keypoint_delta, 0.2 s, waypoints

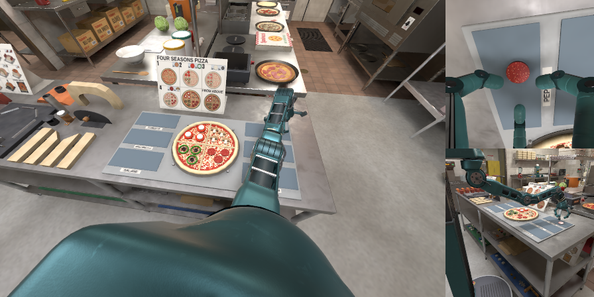R 289 592 549, 0 100 -1, -70 0 -71, 51, tips 0 -34 139, 29 17 139, -30 17 139. Base. Head 25 55. Camera 650, 0 82 57, 100 0 0

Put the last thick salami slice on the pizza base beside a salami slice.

R509506499505499504499500497t500500499i500500500m499501500 B500500500 E498500
